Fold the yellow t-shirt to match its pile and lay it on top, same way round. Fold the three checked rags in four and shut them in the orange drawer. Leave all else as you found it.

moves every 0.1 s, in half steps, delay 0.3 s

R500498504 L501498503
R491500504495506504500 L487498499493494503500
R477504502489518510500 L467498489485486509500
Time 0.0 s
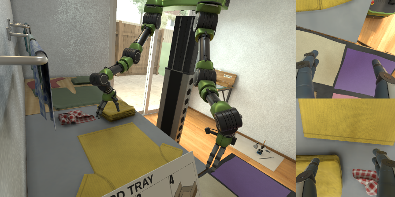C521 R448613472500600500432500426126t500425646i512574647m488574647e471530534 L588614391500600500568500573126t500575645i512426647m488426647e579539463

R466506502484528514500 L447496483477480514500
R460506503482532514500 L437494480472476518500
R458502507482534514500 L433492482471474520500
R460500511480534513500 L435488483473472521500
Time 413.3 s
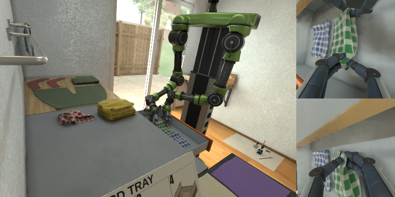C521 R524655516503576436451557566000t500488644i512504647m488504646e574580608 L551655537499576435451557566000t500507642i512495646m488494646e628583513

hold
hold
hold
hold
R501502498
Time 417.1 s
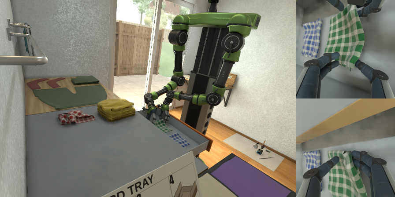C521 R519656522499582442448549570028t500477646i512522647m488522647e576580607 L547656543495581441448548571028t500523645i512478646m488477646e627583514

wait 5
R498496503505500503500 L498496503503498502500
R491492506508500505500 L493492507507498504500
R487488509510500506500 L491488511510498504500
R487486509510500506500 L490486512511498505500
R491482506512500507500 L494482510513500506500
R492476505514498509500 L496476507514500509500
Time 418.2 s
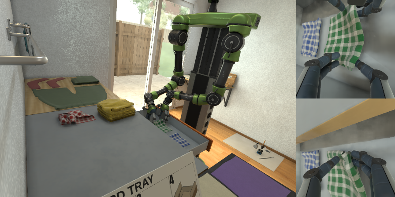C521 R518655523497584445447545572028t500477646i512522647m488522647e577579607 L546655544494582444447545572028t500523645i512478646m488477646e627583514

R494472501515498510500 L498472503514500509500
R496470502515498510500 L498470503515498510500
R497468501516500508500 L498468503515498510500
R497468501515500510500 L499468502515500510500
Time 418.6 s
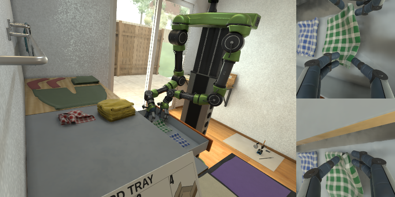C521 R516652524493587452445537575028t500477646i512522647m488522647e577579609 L545652545491586450445538575028t500523645i512478646m488477646e630583512

R499466494514500509500 L504468498512500507500
R502466489510500506500 L505466492509500508500
R503464483508500505500 L509464486507500507500
R506464483507500507500 L508464484507500507500
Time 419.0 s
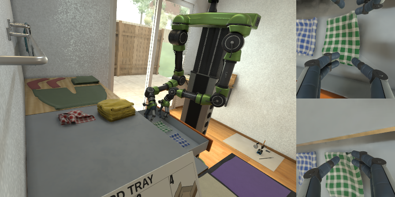C521 R515647524489591460443528577028t500477646i512522647m488522647e578579611 L544647546487590458443528577028t500523645i512478646m488477646e634583509

R507462481507500507500 L508464484507500507500
R507462481507500507500 L508464484507500507500
R506462483508500505500 L510464485507500507500
R506464483507500504500 L509464482506500506500
